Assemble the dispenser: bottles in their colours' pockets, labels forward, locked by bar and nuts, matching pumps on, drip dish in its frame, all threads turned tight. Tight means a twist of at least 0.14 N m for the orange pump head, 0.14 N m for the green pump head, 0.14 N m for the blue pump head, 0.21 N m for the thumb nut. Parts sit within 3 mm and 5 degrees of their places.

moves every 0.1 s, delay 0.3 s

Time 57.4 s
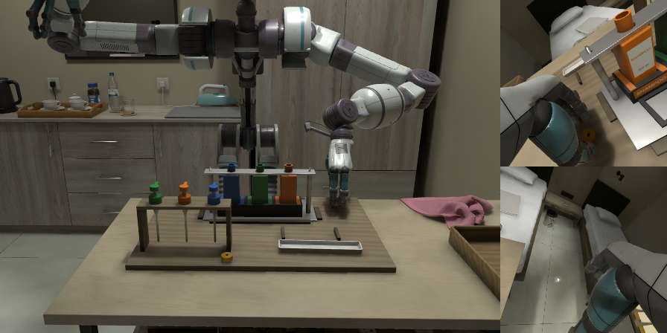C519 R369506570501600500457501410119t521486652i530630654m506630655e325508677 L564622548500600500501500600038t521471653i534413655m509412654e656556647

L500506499
L500506499
L500506500
L500506501
L500506501
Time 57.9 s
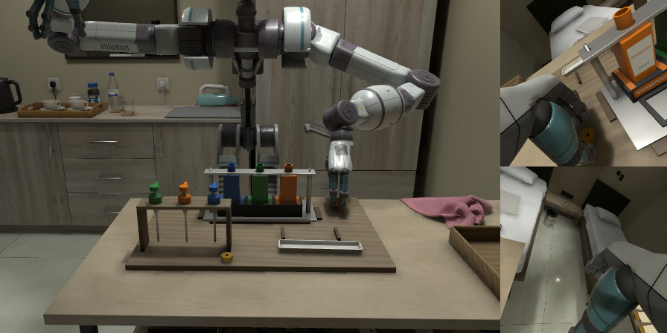C519 R369506570501600500457501410119t521486652i530630654m506630655e325508677 L564624548500600500501500600039t521472653i534412655m509412655e655557647

L500506500
L500506499
L500506500
L500500500m500499500
hold
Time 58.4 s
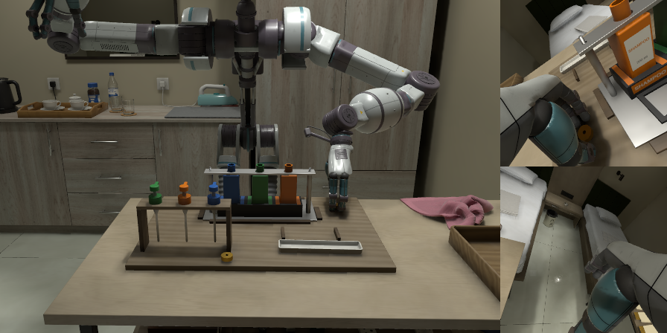C519 R369506570501600500457501410119t521486652i530630654m506630655e325508677 L564626548500600500501500600039t521472653i534413654m509413655e655559647

hold
hold
hold
hold
Lt500497500i500503500m500503500
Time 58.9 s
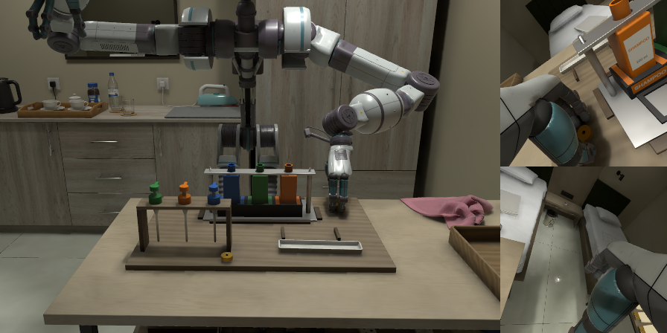C519 R369506570501600500457501410119t521486652i530630654m506630655e325508677 L564626548500600500501500600039t521472653i534413654m509412654e655559647

Lt500495500i500505500m500505500
hold
Lt500496500i500505500m500505500
Lt500496500i500505500m500505500
Lt500496500i500505500m500505500
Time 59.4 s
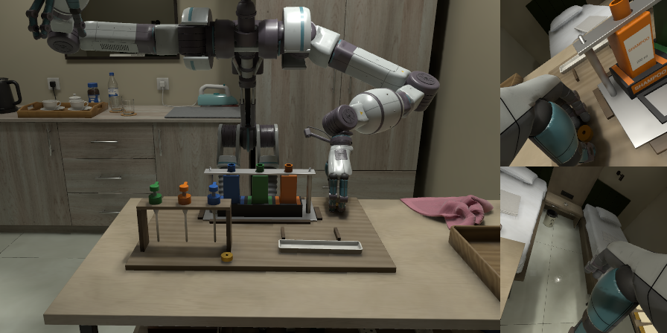C519 R369506570501600500457501410119t521486652i530630654m506630655e325508677 L564626548500600500501500600033t521469653i534415655m509416654e655559647

Lt500496500i500505500m500505500
Lt500495500i500505500m500505500
Lt500495500i500505500m500505500
Lt500497499i500501499m500501499
Lt500493498i499502499m500502499
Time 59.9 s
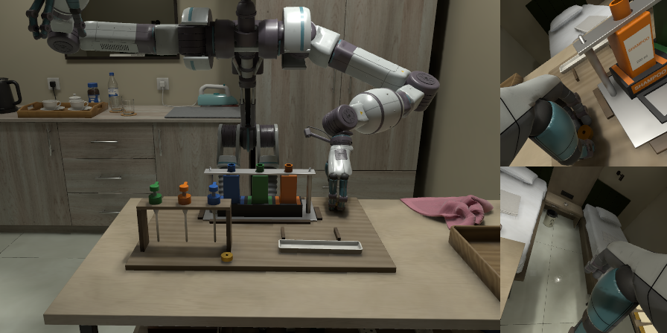C519 R369506570501600500457501410119t521486652i530630654m506630655e325508677 L564626548500600500501500600022t521465653i534422655m509423655e655559647

Lt501488497i499504499m500504498
Lt501487497i499505499m500505498
Lt501487497i499507498m500506498
L500500500
hold
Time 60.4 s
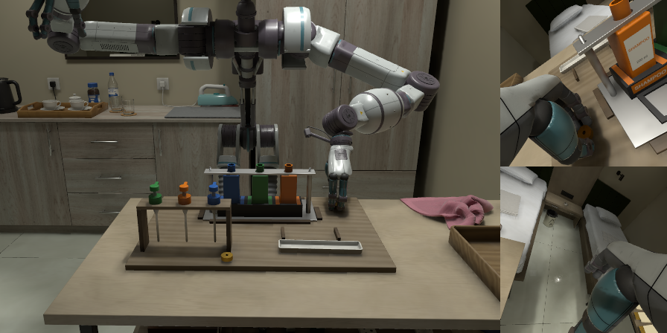C519 R369506570501600500457501410119t521486652i530630654m506630655e325508677 L564626548500600500501500600019t522463653i534423655m509424655e655559647

hold
L500487500
L500471500
L500455499
L498447499
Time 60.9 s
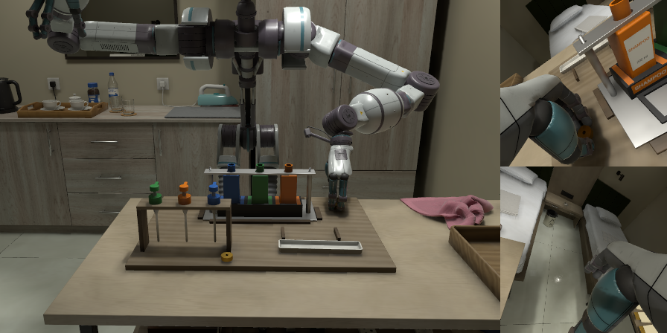C519 R369506570501600500457501410119t521486652i530630654m506630655e325508677 L564626548500600500501500600019t521463653i534424655m509424655e655558647

L494442497e501483487
L488442493e497487480
L479447488
L470454483
L461469479
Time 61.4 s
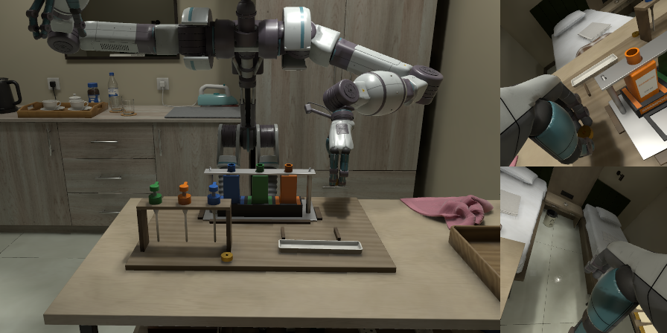C519 R369505570501600500457501410119t521486652i530630654m506630655e325508677 L563601547500600500501500600019t521463653i534424655m509424655e656550643

L458483478
L468503484
L484516492e487510488
L496515498
hold
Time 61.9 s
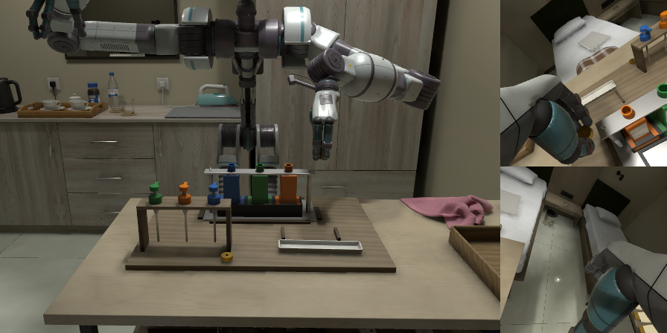C519 R369506570500600501457501410119t521486652i530630654m506630655e325508677 L546584538500600500501500600019t521463653i534424655m509424655e642557622

hold
hold
hold
hold
L500501500
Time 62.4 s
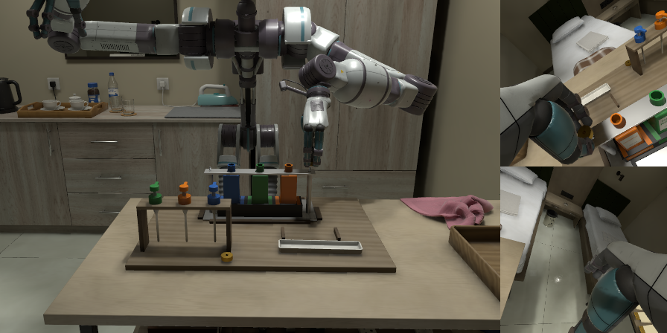C519 R369505570500600500457501410119t521486652i530630654m506630655e325508677 L543589537500600500501500600019t521463653i534424655m509424655e642558622

L500502500
L499503500
L500504500
L500506500
L500506501
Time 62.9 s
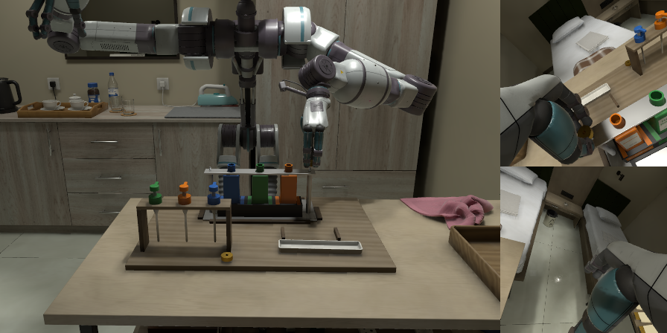C519 R369506570501600500457501410119t521486652i530630654m506630655e325508677 L543589537500600500501500600019t521463653i534424655m509424655e642558622

L500506501
L500499500
hold
L500495499
hold
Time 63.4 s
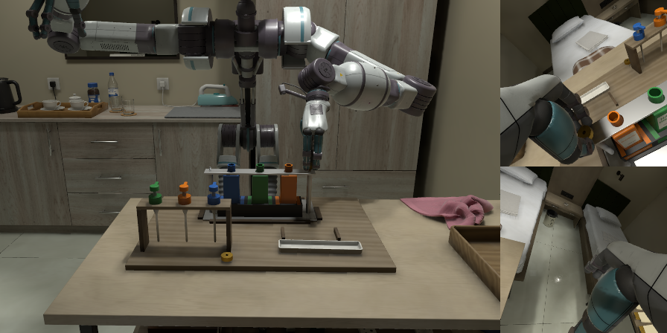C519 R369506570501600500457501410119t521486652i530630654m506630655e325508677 L543592537500600500501500600018t521463653i534424655m509424655e642559623

hold
hold
hold
L500501499
L500502499
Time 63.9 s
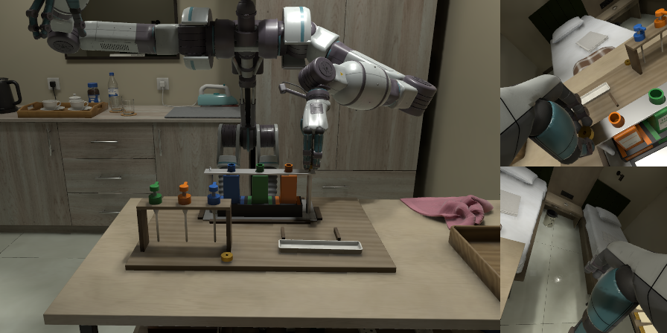C519 R369506570501600500457501410119t521486652i530630654m506630655e325508677 L543590537500600500501500600019t521464653i534424655m509425655e642559622

L501502500
hold
L501501501
L500500502
L499501502
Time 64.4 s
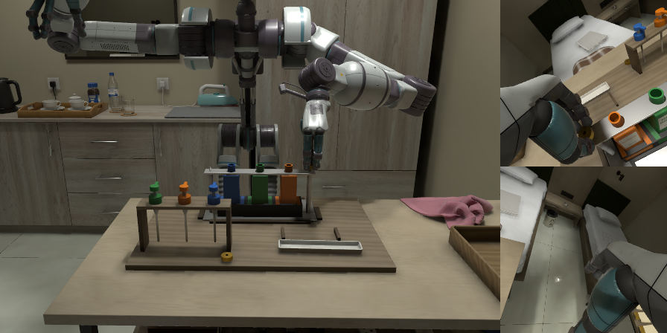C519 R369506570501600500457501410119t521486652i530630654m506630655e325508677 L543591537500600500501500600018t521464653i534424655m509425655e642559623

L498501501
L498501500
L498501499
L499501498
hold
